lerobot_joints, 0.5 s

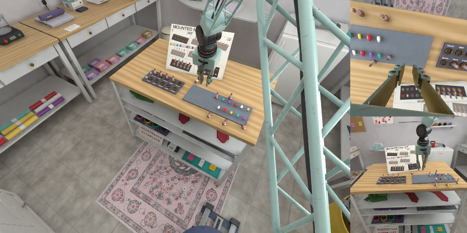R joints -36 48 94 -18 26 51, 797 490 110, 25 1 -97, 0 100 1, 30. Torso joints 216. Camera 43 248 777, 52 31 -80, 51 -86 0
{"j1.pos": -35.5, "j2.pos": 48.3, "j3.pos": 94.3, "j4.pos": -18.2, "j5.pos": 26.1, "j6.pos": 50.9, "grip.pos": 17, "t1.pos": 216.3}

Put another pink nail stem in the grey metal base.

{"j1.pos": -30.3, "j2.pos": 46.4, "j3.pos": 100.7, "j4.pos": -19.7, "j5.pos": 21.8, "j6.pos": 47.9, "grip.pos": 17, "t1.pos": 216.3}
